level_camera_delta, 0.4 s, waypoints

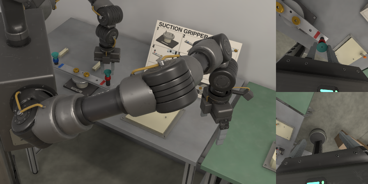R 255 893 846, 0 100 0, 26 0 -97, 110. L -98 1155 1420, 0 100 0, 100 0 -7, 33. Base. Camera 1311, 2 67 74, 100 -3 0

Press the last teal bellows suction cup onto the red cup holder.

R502500501 L500495499499500500490 B500500500
